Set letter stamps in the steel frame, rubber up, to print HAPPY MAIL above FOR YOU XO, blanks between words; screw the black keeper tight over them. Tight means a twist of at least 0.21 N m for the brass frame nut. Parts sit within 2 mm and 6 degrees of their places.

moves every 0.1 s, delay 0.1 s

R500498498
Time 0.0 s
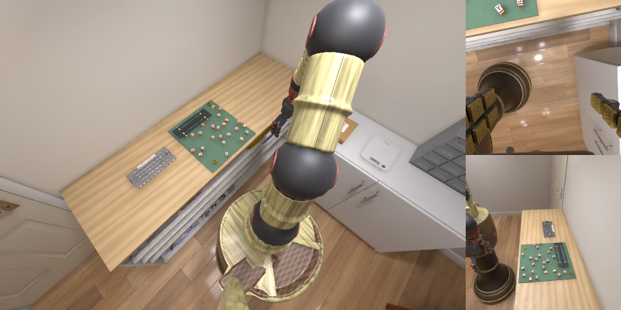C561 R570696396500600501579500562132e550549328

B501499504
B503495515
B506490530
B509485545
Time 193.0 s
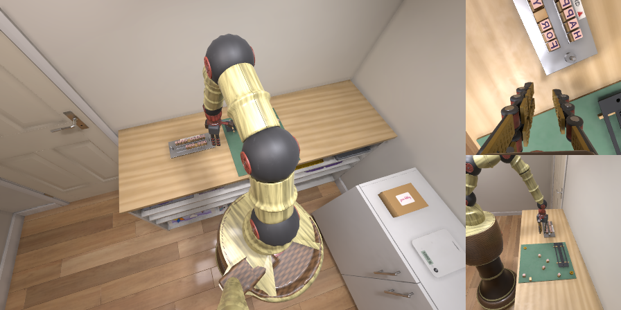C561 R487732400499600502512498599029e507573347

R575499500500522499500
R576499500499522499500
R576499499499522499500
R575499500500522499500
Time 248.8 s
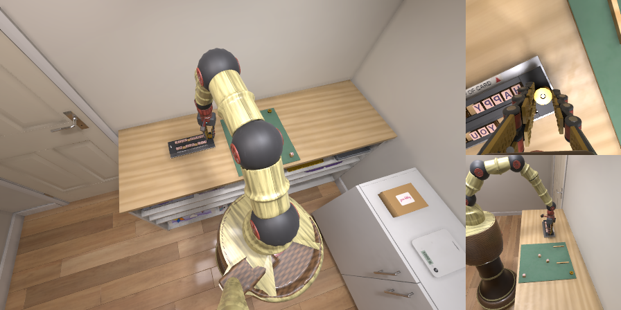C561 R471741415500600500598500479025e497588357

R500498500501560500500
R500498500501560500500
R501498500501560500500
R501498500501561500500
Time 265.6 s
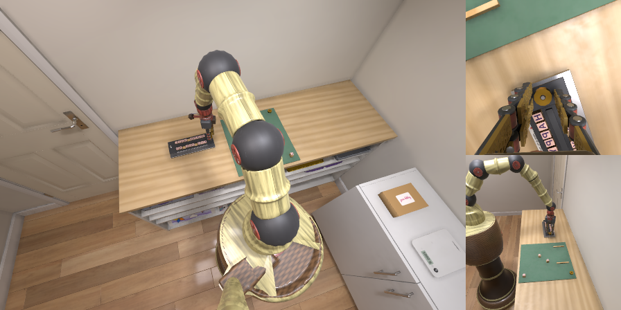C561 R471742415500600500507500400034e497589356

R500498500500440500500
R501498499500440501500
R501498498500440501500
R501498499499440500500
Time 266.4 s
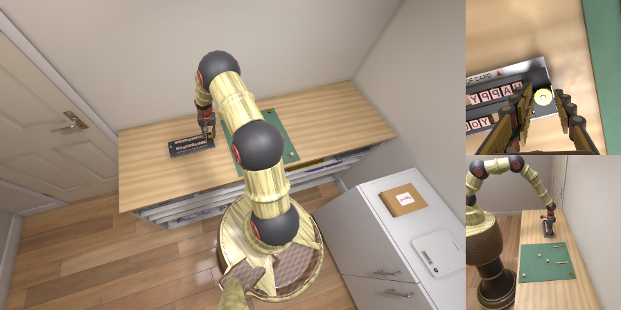C561 R471742415500600500599500516034e497589356

R500498499499440500500
R500498499499440500500
R500498499500440500500
R501499498500440501500
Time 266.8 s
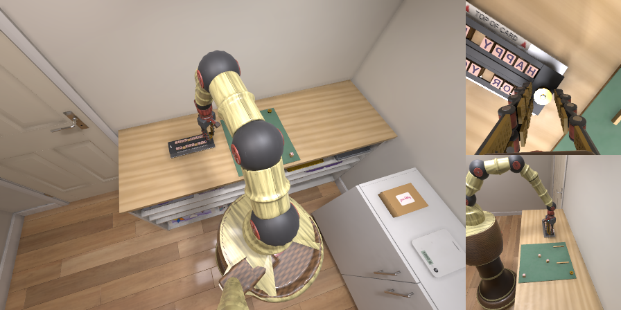C561 R471742415501600500554500584034e497589356

R500498498500440501500
R500498499500440500500
R500498499500440500500
R500499499500440500500
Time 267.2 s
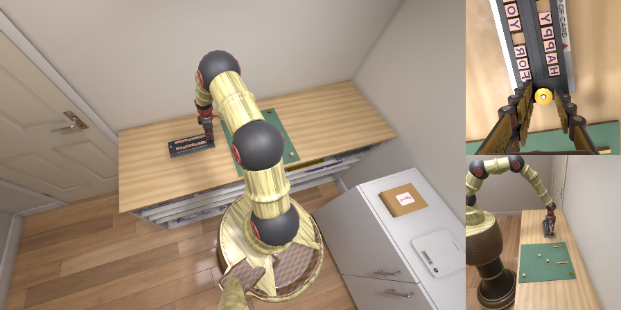C561 R471742415500600500474500597034e497589356

R500498499500440501500
R500498499500440500500
R501498499500440500500
R500498499500453500500
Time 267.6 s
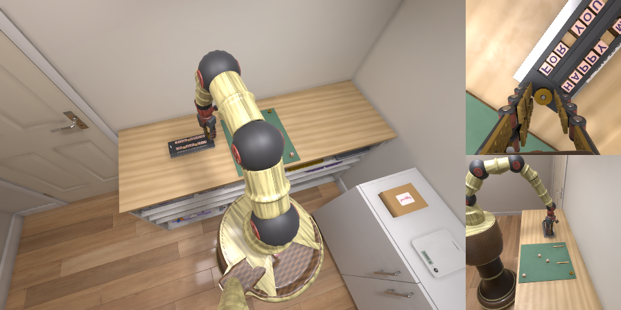C561 R471742415500600500411500546034e498589356

R500498499500475500500
R500498499500492500500
hold
hold
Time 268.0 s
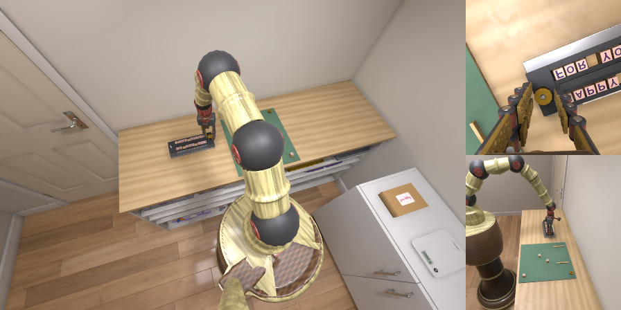C561 R471742415500600500400500504034e497589356

R501498499500501500489
hold
hold
hold
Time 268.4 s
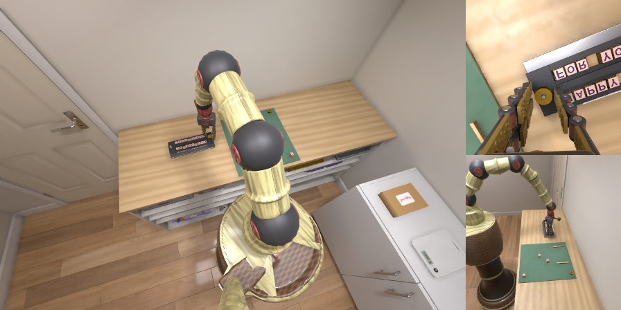C561 R471742415500600500400500505034e497589356

hold
hold
hold
hold
R500499499500504500500
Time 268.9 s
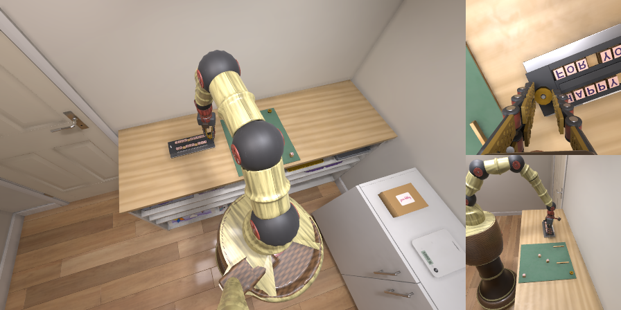C561 R471742415500600500400500505026e497589356

R500499499500523500500
R500499499500544500500
R501499499500557500500
R501499499501560500500
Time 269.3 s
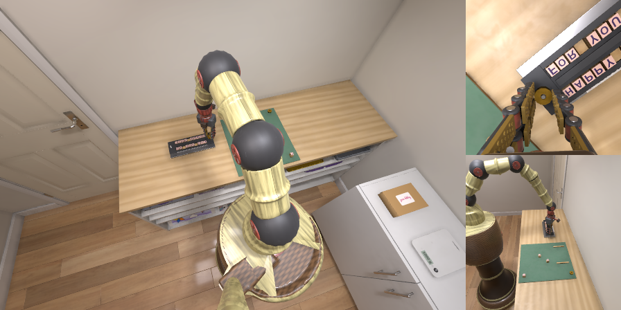C561 R471742415500600500410500543026e497589356

R500499499501560500500
R500499499500560499500
R500499499500560500500
R500499499500560500500
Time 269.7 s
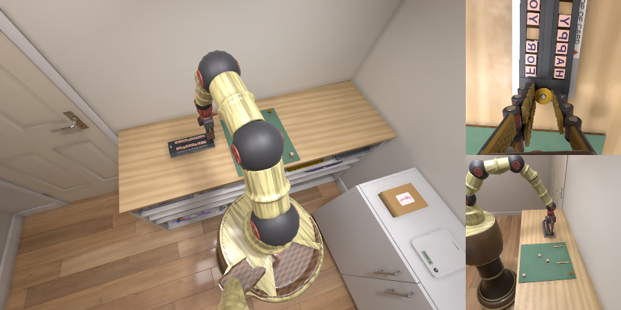C561 R471742415501600500471500596026e497589356

R500499499501560500500
R500499499501560500500
R500499499501560500500
R500499500501560500500
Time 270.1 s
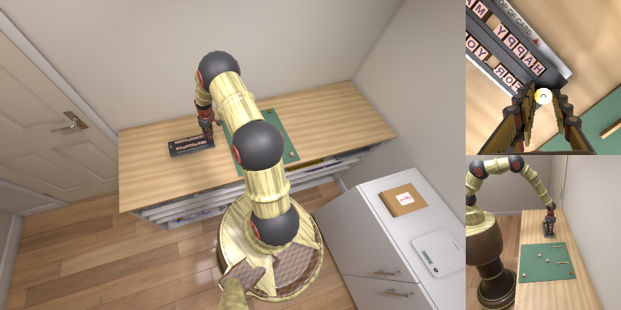C561 R471742415500600500551500586026e497589356

R500499500500560500500
R501499500500560500500
R501498500501561500500
R501498500501561499500
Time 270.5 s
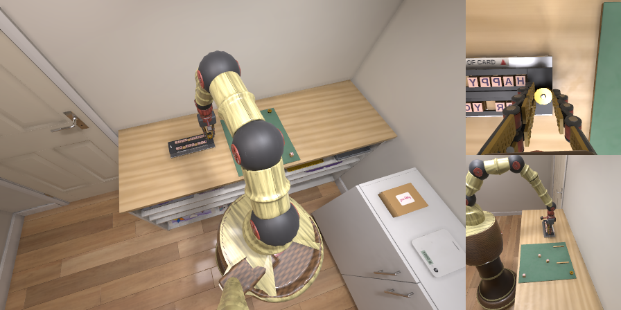C561 R471742415500600499598500520026e498589357

R501498500501560499500
R501498500501560499500
R501499499501560500500
R501499499501560500500
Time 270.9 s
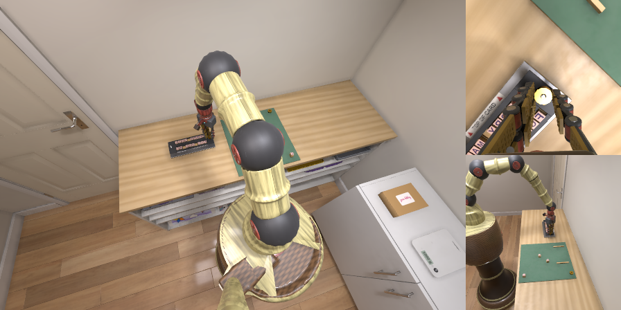C561 R471742415500600500580500441026e498589356

R501499499501560500500
R501499499500560500500
R501499499500560499500
R501499499500560499500
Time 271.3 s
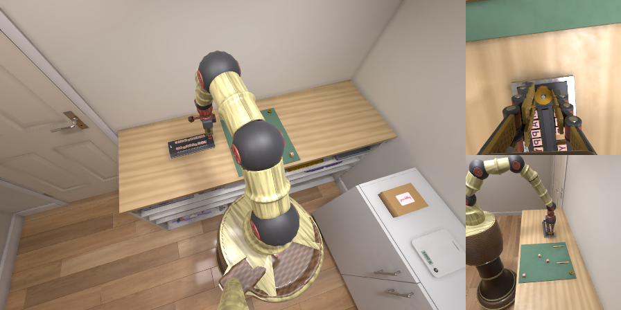C561 R471742415500600500510500401026e498589356

R501498499501560499500
R501498499501557500510
R501498499501537500508
R501498498500515500500
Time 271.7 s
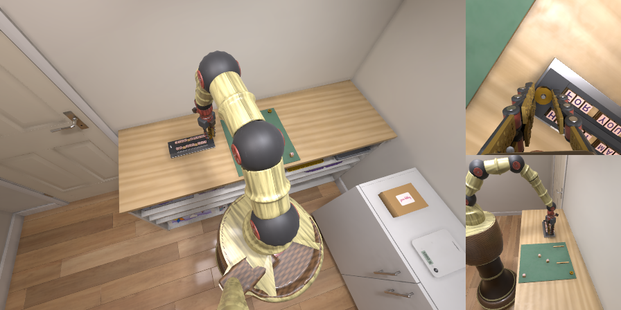C561 R471742415500600500436500423026e498589356

hold
hold
hold
R500499500500496500500
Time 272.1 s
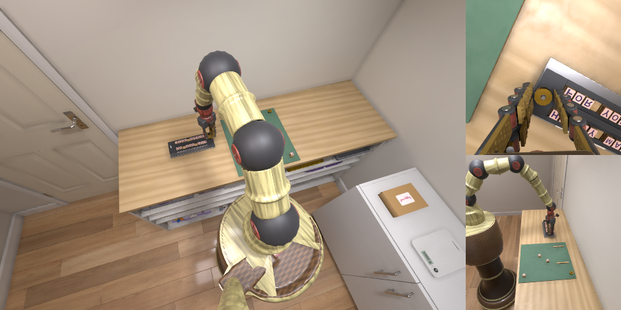C561 R471742415500600500432500426034e498589356

R500499499500477500500
R501498499500456500500
R501498499500443500500
R501498499500441500500
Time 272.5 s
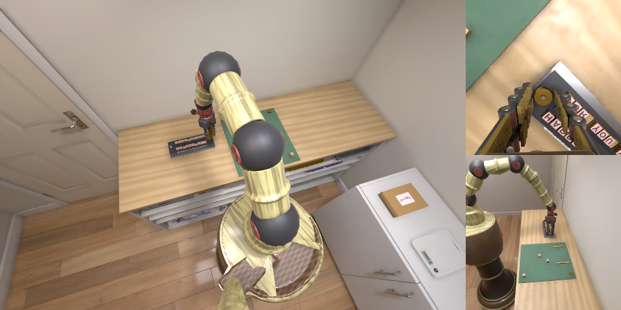C561 R471742415500600500466500406034e498589356

R500498498500440500500
R500498499500440501500
R501498499500440501500
R501499499499440500500
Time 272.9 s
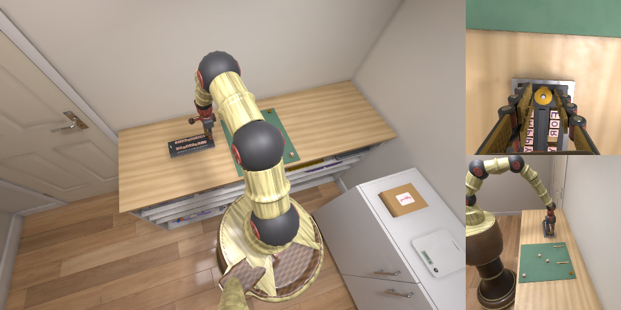C561 R471742415500600500546500411034e498589356

R501498499500440500500
R500498499500440500500
R501498499500441500500
R500498499499440500500
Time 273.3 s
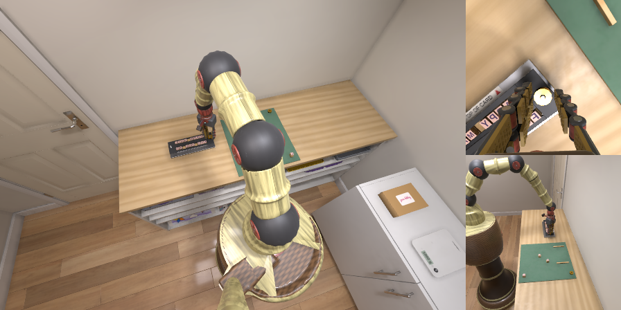C561 R471742415500600500597500475034e498589356

R500498499499440500500
R500498499500440500500
R501499499500440501500
R501498499500440501500
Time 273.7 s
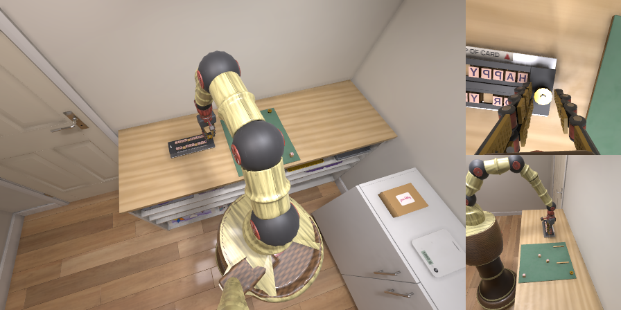C561 R471742415501600500584499554034e497589356

R500498499500441500500
R500498499500441500500
R500498499500440500500
R500498499500440500500
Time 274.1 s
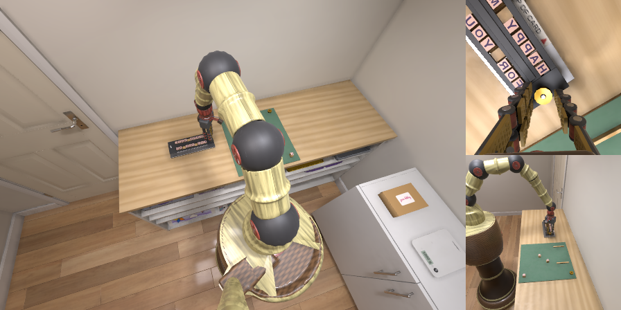C561 R471742415500600500517500598034e497589356

R500498499500440500500
R500498499500444500500
R501498499500463500500
hold
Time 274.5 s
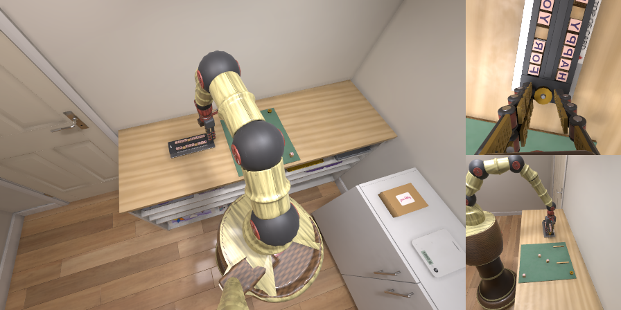C561 R471742415500600500442500581034e498589356

R500499499500497500500
hold
hold
hold
R501498499500501500482
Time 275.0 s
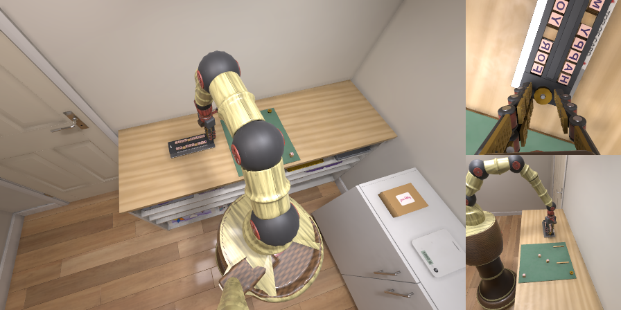C561 R471742415500600500437500578034e497589356

hold
hold
hold
hold
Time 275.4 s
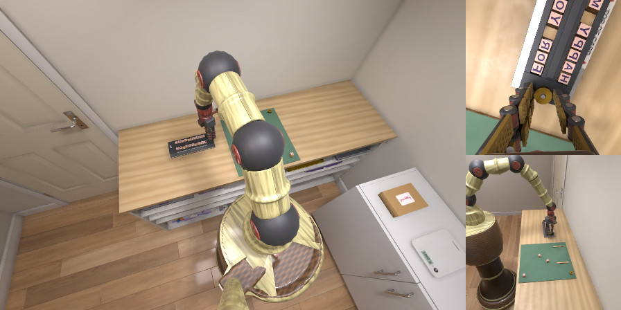C561 R471742415500600500438500578028e497589356

hold
hold
hold
R500498499500511500500
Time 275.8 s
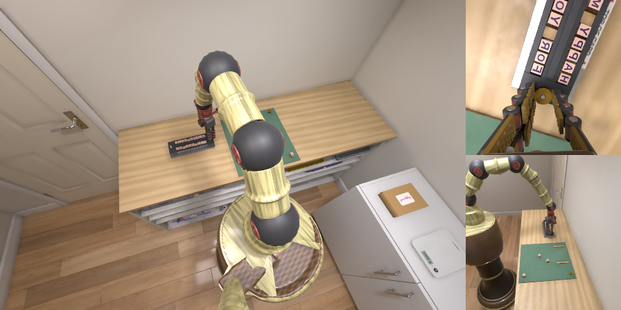C561 R471742415500600500438500578026e498589356

R501498498500532500500
R501498498500550500500
R501498498501557500500
R501498498501557500500
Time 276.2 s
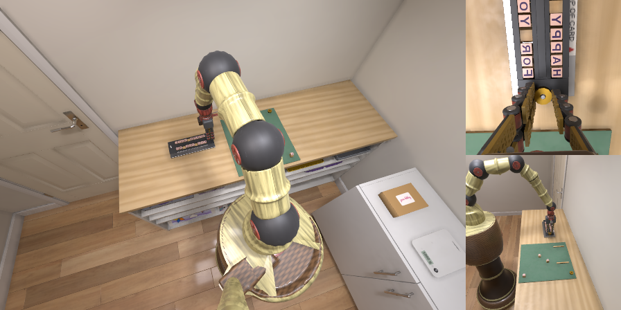C561 R471742415500600500480500598025e498589356

R501498499500557500500
R501498499500557500500
R501498498500558500500
R500498498500558499500
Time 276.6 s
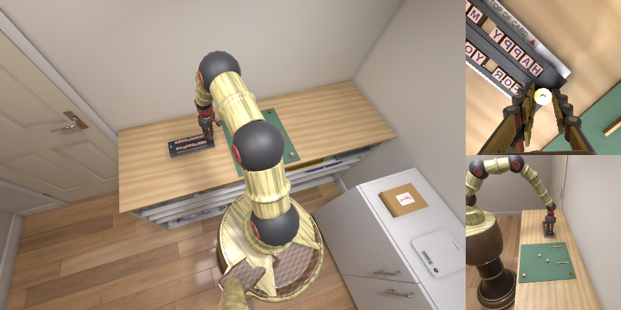C561 R472742415500600500556500583025e498589356

R500498498500557499500
R500498498500557499500
R501498499501557500500
R500497499501557499500
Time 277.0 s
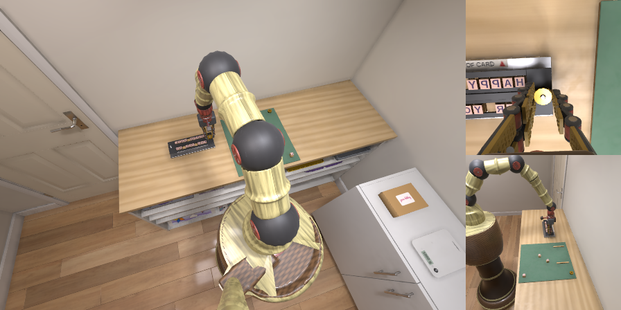C561 R471742415500600499598500518025e498589356

R500497499501557499500
R500497499500558500500
R500497499500558500500
R500497499500548500500
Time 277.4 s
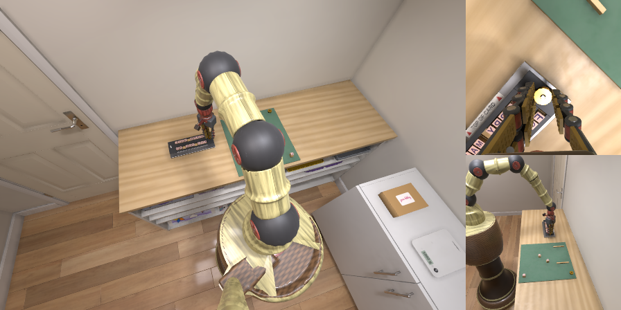C561 R471742415500600500582500442025e498589356

R500497499501532499500
R500497499501520499500
R500497499500515500500
R500497499500514500500
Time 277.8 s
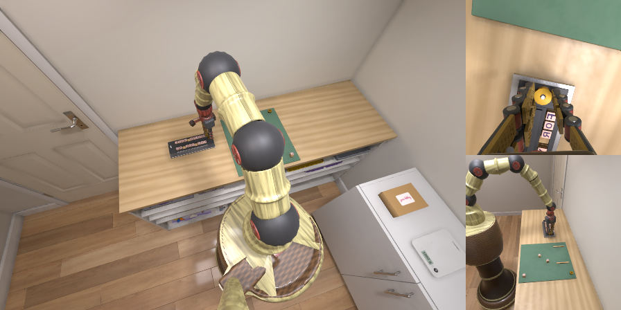C561 R471742415501600500550500413025e498589355

R500497499500514500500
R500497499500514500500
R500497499500515500500
R500497499500515500500
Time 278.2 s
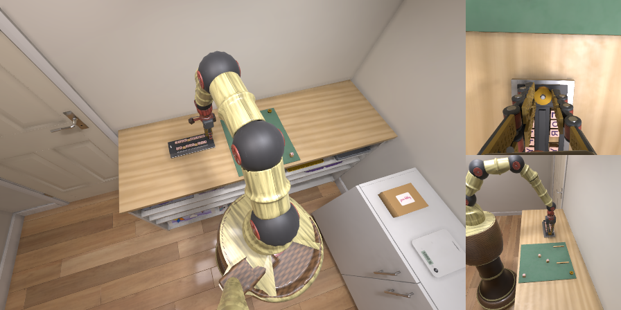C561 R471742415500600500532500405025e498589356

R500497499500515500500
R500497499500514500500
R500497499500514500500
R500498499501515500500
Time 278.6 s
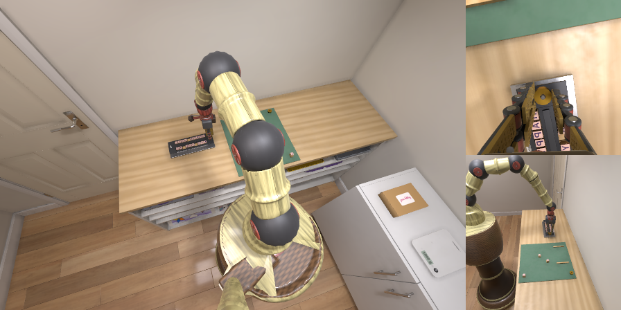C561 R471742415500600500513500401025e498589356

R500498499501515500500
R500498499500513500500
R500498499500510500500
R501498499500507500500
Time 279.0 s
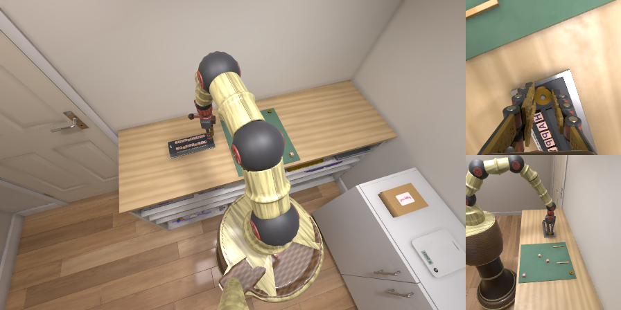C561 R471742415500600500495500400025e497589356

R501498499500506500500
R501498499500505500500
R501498499500505500500
R501498499500506500500
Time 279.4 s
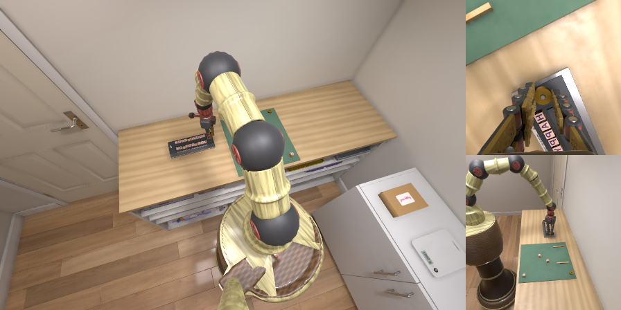C561 R471742415500600500488500401025e498589356

R501498499500506500500
R501498499500506500500
R501498499501505500500
R501498499501506500500
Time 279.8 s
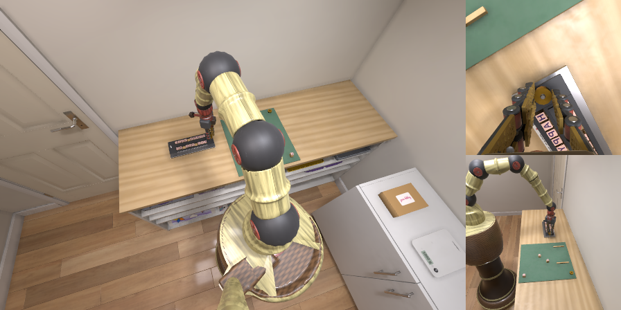C561 R471742415500600500481500402025e498589356

R501498499500506500500
R501498499500508500500
R501498499500511500500
R501498499500513500500
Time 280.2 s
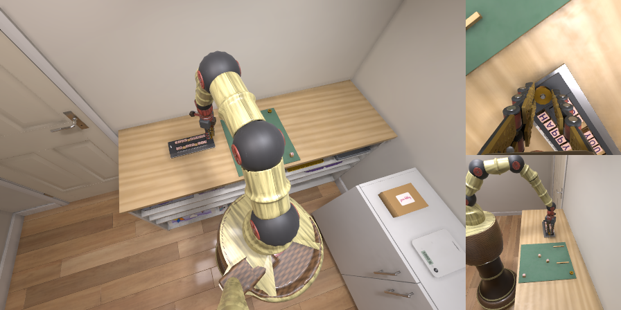C561 R471742415500600500473500404025e498589356

R501498499500515499500
R501498499500515499500
R502498498500515500500
R502498498500515500500
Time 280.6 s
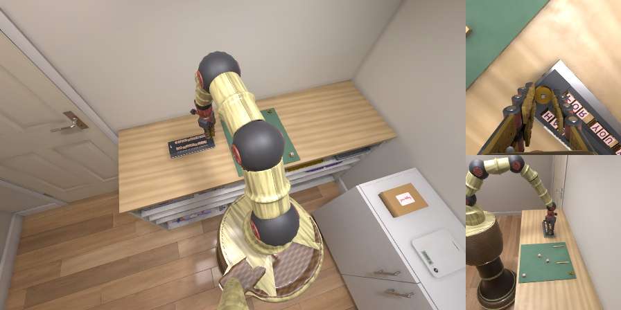C561 R471742415500600500455500411025e498589355

R502498498500516500500
R502498498500514499500
R501498499500497500500
hold
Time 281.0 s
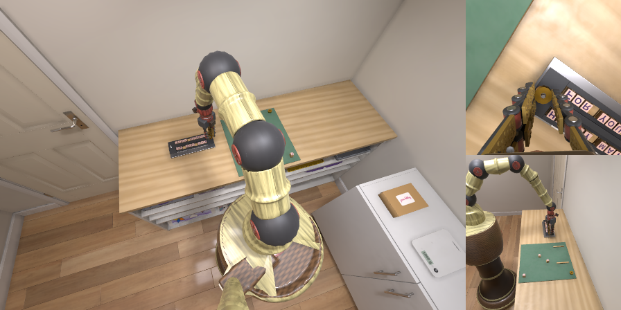C561 R471742415500600500441500420025e498589355

hold
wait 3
R501498499500498500512
hold
hold
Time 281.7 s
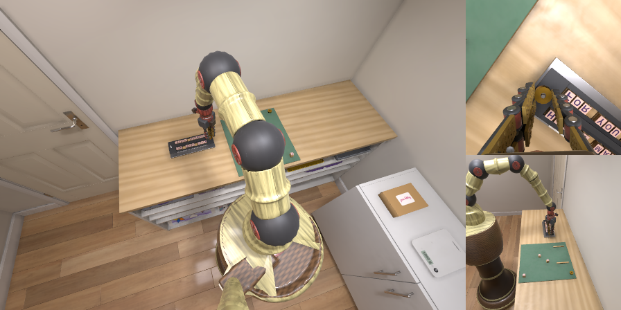C561 R471742415499600500446500416025e498589356

hold
hold
hold
R500495499
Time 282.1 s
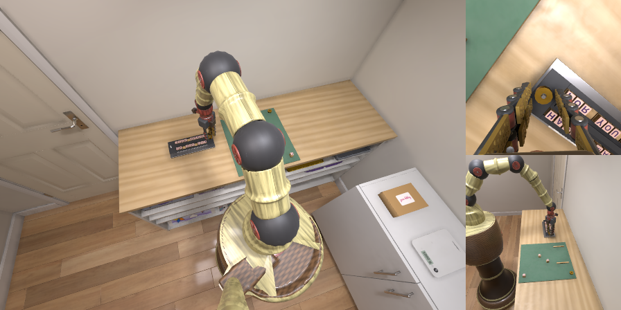C561 R471742415499600500447500415037e498589356

R500486499
R505477502500498500500
R517474509500491500500
R533479517500482500500
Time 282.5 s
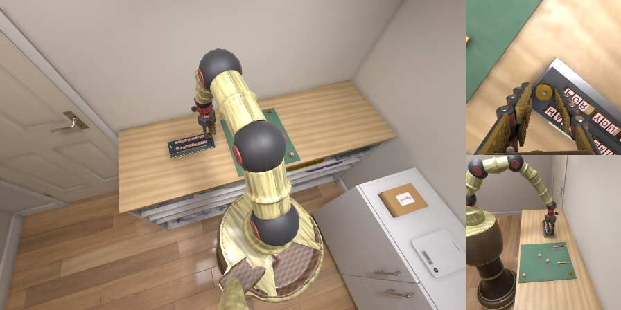C561 R472737415499600500448500415037e499586354

R547487527500475500500
R555495533500470500500
R558499535500465500500
R558499535500461499500
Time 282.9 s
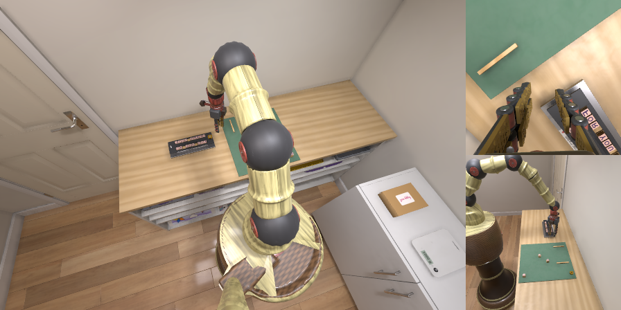C561 R488732425499600500477500403037e509584358

R558498533500458499500
R557497533500455499500
R557497532501453500500
R557498533501452500500
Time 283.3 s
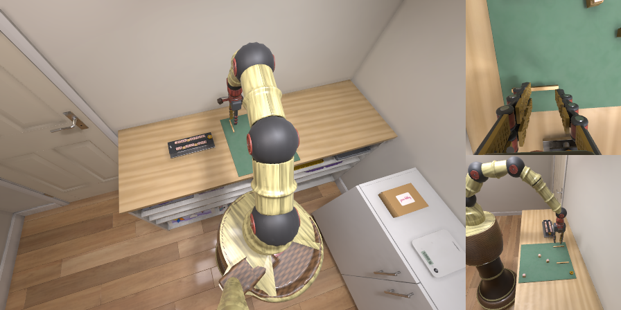C561 R511732439499600499533499406037e522589364

R557498533501452500500
R557498534501451499500
R557498534501451499500
R557498533501452499500
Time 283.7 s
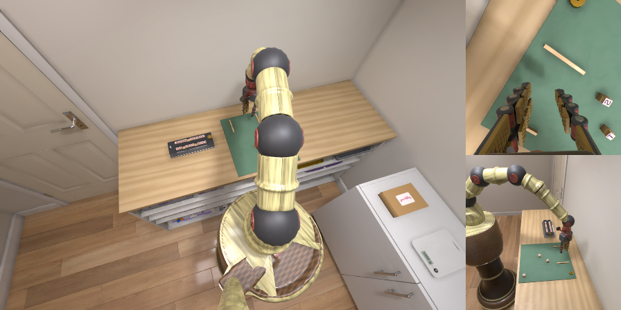C561 R534732453499600499584500447037e534597370

R556498533501454500500
R553500531501456500500
R546506527501458500500
R535512520501461499500
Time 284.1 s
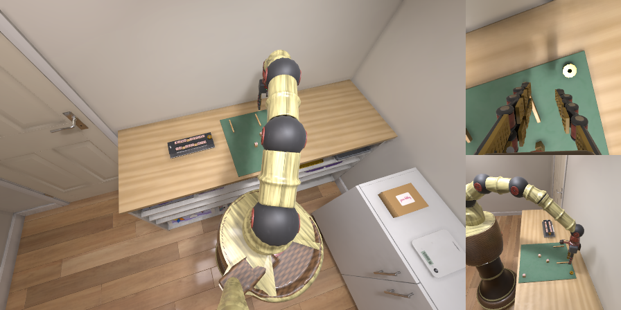C562 R556732466499600499600501508037e546609376

R520517511501463499500
R508517504501470499500
R501514500501483500500
R500507499501494500500
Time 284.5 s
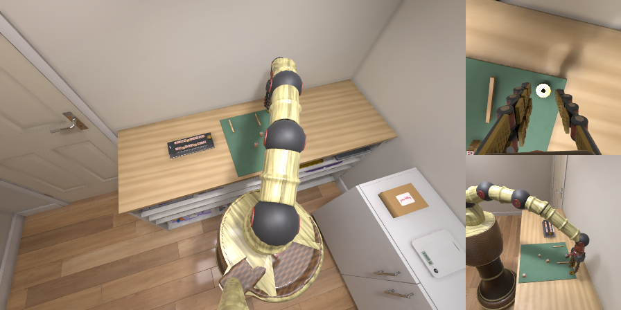C562 R566739472500600499583501555037e550622378

R500502498
hold
R500498498
hold
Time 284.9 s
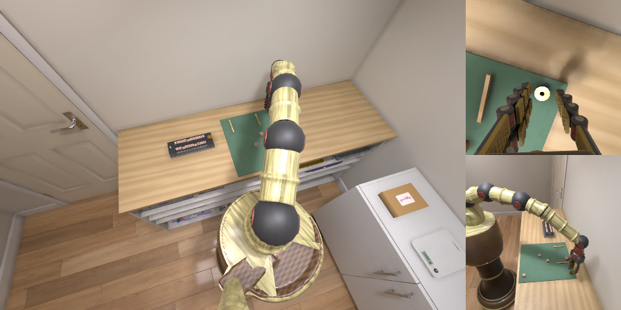C562 R566742472500600500580500560037e551624379

hold
hold
hold
R499497497
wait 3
